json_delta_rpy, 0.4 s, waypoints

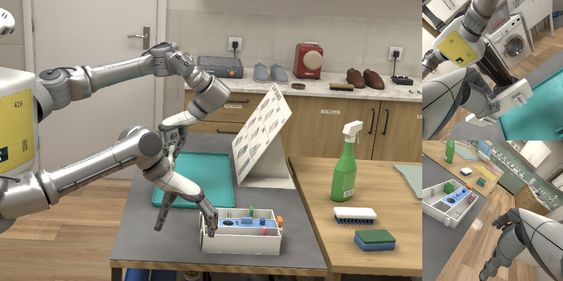R 711 -63 134, 2 1 -100, 93 37 2, 104, tips 9 -10 133, 25 112 135, 7 113 135, -11 113 131. L 485 293 155, -5 -2 -100, 91 41 -5, 0, tips 17 -38 135, 17 -61 136, 7 -48 70, -11 -45 61. Base. Camera 1211 -1119 760, -37 87 -33, 91 41 6

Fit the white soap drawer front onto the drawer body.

{"right": {"position": {"x": 0.3, "y": -0.1, "z": -0.2}, "thumb": {"thumb_x": 0.0, "thumb_y": 0.1, "thumb_z": 0.0}, "index": {"index_x": 0.0, "index_y": -0.1, "index_z": 0.0}, "ring": {"ring_x": 0.0, "ring_y": -0.1, "ring_z": 0.0}}, "left": {"position": {"x": 74.9, "y": -72.6, "z": 4.3}, "rotation": {"roll": -0.2, "pitch": -0.3, "yaw": 0.8}, "grip": 0.01, "thumb": {"thumb_x": 0.9, "thumb_y": -13.1, "thumb_z": -5.0}, "index": {"index_x": 2.3, "index_y": 12.7, "index_z": -5.3}, "middle": {"middle_x": 0.0, "middle_y": -1.0, "middle_z": -2.5}, "ring": {"ring_x": 0.0, "ring_y": -1.5, "ring_z": -1.2}}}
